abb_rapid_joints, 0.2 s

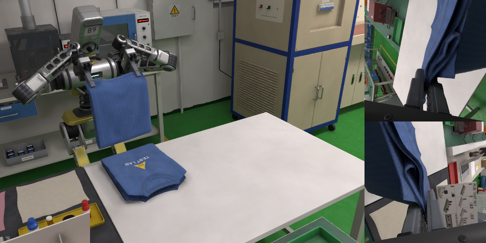R joints 99 31 -56 124 63 -115 -14, 434 -112 370, 79 0 -62, 62 -1 79, 7. L joints 99 31 -56 124 62 -115 -15, 435 110 371, 79 0 -62, -62 1 -79, 7. Torso joints 358. Base. Camera 1818 -559 854, -75 50 -43, 56 83 -3
T_ROB_R: MoveAbsJ [98.9,31.5,-56.0,124.1,62.6,-115.0,-14.1], vmax, fine, tool0;
T_ROB_R: g_MoveTo 6.7;
T_ROB_L: MoveAbsJ [98.6,30.9,-55.5,123.9,62.1,-115.3,-15.2], vmax, fine, tool0;
T_ROB_L: g_MoveTo 6.6;
Set_torso [357.9];
Set_base [0.0,0.0,0.0];

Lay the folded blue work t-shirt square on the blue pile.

T_ROB_R: MoveAbsJ [98.8,32.4,-56.7,124.9,62.9,-114.3,-13.7], vmax, fine, tool0;
T_ROB_R: g_MoveTo 5.0;
T_ROB_L: MoveAbsJ [98.5,31.0,-56.4,124.3,62.1,-114.8,-14.3], vmax, fine, tool0;
T_ROB_L: g_MoveTo 4.8;
Set_base [-0.1,0.0,0.0];
